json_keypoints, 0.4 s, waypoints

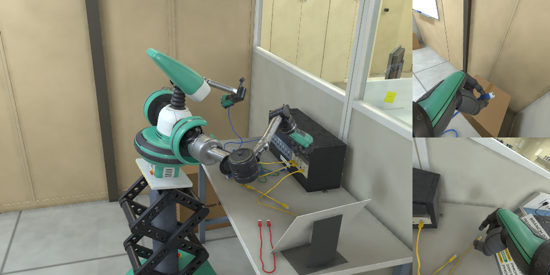R 485 -346 1048, 13 16 -98, 77 -64 0, 14, tips 15 26 124, 15 67 125, 7 44 74, -10 40 66, -21 39 59. L 572 488 992, 50 52 -69, 72 -69 0, 1, tips 17 -35 124, 17 -58 125, 7 -45 63, -10 -43 56, -22 -42 51. Base. Camera -468 -1511 1776, 37 84 -41, 92 -40 0
{"right": {"points": [469.7, -364.7, 1165.7, 471.9, -335.1, 1048.2, 498.1, -357.1, 1048.1], "thumb": [14.9, 26.1, 124.2], "index": [14.9, 66.9, 125.3], "middle": [6.6, 43.7, 74.2], "ring": [-9.8, 40.4, 65.9], "little": [-21.0, 39.2, 59.1]}, "left": {"points": [512.3, 425.0, 1075.3, 579.8, 480.4, 992.4, 564.4, 495.1, 992.4], "thumb": [17.4, -35.4, 123.8], "index": [17.4, -58.3, 125.3], "middle": [6.7, -45.1, 63.0], "ring": [-10.3, -43.1, 56.1], "little": [-22.0, -41.9, 50.5]}, "base": [0.0, 0.0, 0.000]}

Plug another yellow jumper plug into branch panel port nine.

{"right": {"points": [469.6, -364.8, 1165.7, 471.7, -335.0, 1048.2, 498.3, -357.3, 1048.1], "thumb": [15.2, 26.5, 124.8], "index": [14.8, 67.0, 125.2], "middle": [6.5, 43.4, 73.7], "ring": [-9.9, 40.5, 66.1], "little": [-21.4, 39.4, 58.6]}, "left": {"points": [518.1, 417.3, 1075.8, 586.1, 472.1, 992.9, 571.9, 486.1, 992.9], "thumb": [20.0, -57.6, 114.7], "index": [20.0, -36.2, 115.3], "middle": [6.7, -45.2, 63.0], "ring": [-10.6, -42.6, 55.9], "little": [-21.6, -41.9, 50.4]}, "base": [0.5, 0.0, 0.010]}
